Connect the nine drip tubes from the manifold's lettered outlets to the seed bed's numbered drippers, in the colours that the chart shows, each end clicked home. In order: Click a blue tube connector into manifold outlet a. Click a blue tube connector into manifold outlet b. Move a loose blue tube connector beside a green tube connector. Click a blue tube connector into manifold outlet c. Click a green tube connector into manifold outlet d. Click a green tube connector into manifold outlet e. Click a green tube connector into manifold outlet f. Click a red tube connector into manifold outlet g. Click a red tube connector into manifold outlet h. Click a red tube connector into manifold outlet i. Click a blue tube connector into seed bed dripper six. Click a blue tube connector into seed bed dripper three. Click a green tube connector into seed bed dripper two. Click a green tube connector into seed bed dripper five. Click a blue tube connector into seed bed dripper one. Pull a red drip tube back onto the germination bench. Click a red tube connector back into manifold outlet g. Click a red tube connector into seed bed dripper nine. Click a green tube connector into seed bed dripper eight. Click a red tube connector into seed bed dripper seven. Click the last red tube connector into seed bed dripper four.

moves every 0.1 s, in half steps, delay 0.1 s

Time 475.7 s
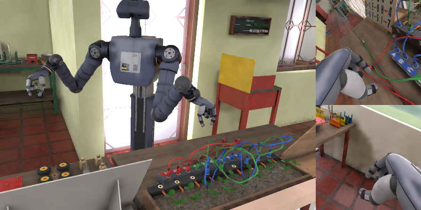C518 R341597569505592461416483448015t515525624i515568626m506543574r490540566l479539559e365610662 L562608521511599496405509472015t515475625i515432625m507457575r490460566l479461559e507618569

L574544561529506507500e515512519
L572554553529506507500e506506515
L568568544529506507500e511510518
L562576531529506507500
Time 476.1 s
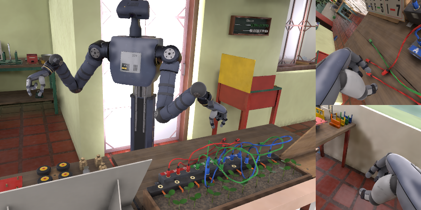C518 R341597569505592461416483448015t515525624i515568626m506543574r490540566l479539559e365610662 L578618535505598517403509478015t515474625i515432625m507457575r490460566l479461559e511620572

L551574513528506505500
L535566499526506505500
L519550493524504504500
L510534491518504504500
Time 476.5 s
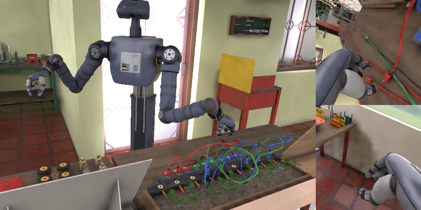C518 R341597569505592461416483448015t515525624i515568626m506543574r490540566l479539559e365610662 L589634540501593538401508485015t515474625i515432625m507457575r490460566l479461559e517622575

L504516493509502502500
hold
hold
hold
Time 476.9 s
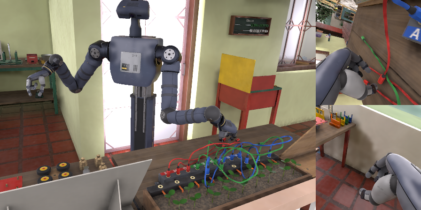C518 R341597569505592461416483448015t515525624i515568626m506543574r490540566l479539559e365610662 L591638539501589546401507487015t515474625i515432625m507457575r490460566l479461559e519621574

hold
hold
L498500501
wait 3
L500518500504500501500
L500534500509498502500
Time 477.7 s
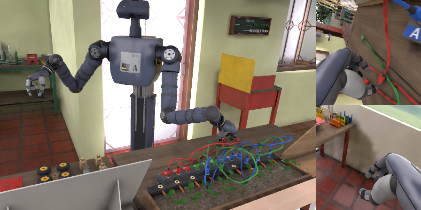C518 R341597569505592461416483448015t515525624i515568626m506543574r490540566l479539559e365610662 L590638539501589546401507487015t515474625i515432625m507457575r490460566l479461559e519621574

L500534500
L500528500
L498522501
L500514500
